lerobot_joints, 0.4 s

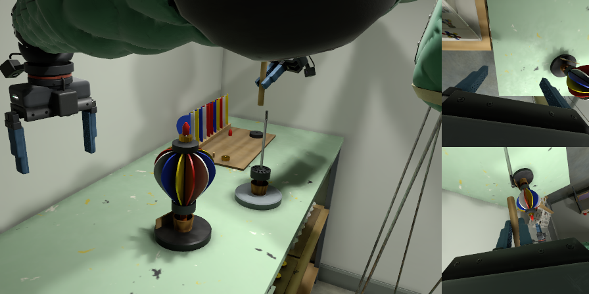R joints 81 43 -108 134 36 -34 -137, 536 53 347, 24 73 -65, -95 32 1, 15. L joints -4 81 -9 111 77 -82 22, 579 624 291, 0 0 -100, 0 -100 0, 110. Torso joints 930. Base. Camera 14 948 547, 55 -76 -35, -80 -60 6
{"right_j1.pos": 81.3, "right_j2.pos": 43.3, "right_j3.pos": -108.1, "right_j4.pos": 134.4, "right_j5.pos": 35.9, "right_j6.pos": -34.3, "right_j7.pos": -137.1, "right_grip.pos": 13, "left_j1.pos": -3.6, "left_j2.pos": 80.6, "left_j3.pos": -8.8, "left_j4.pos": 111.0, "left_j5.pos": 76.7, "left_j6.pos": -81.8, "left_j7.pos": 22.1, "left_grip.pos": 100, "t1.pos": 929.7, "forward.pos": 0.0, "left.pos": 0.0, "turn_left.pos": 0.0}

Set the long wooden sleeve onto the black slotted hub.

{"right_j1.pos": 79.0, "right_j2.pos": 44.6, "right_j3.pos": -108.5, "right_j4.pos": 135.5, "right_j5.pos": 32.8, "right_j6.pos": -34.6, "right_j7.pos": -136.7, "right_grip.pos": 0, "left_j1.pos": -3.5, "left_j2.pos": 80.5, "left_j3.pos": -8.8, "left_j4.pos": 110.9, "left_j5.pos": 76.7, "left_j6.pos": -81.9, "left_j7.pos": 22.1, "left_grip.pos": 100, "t1.pos": 929.7, "forward.pos": 0.0, "left.pos": 0.0, "turn_left.pos": 0.0}
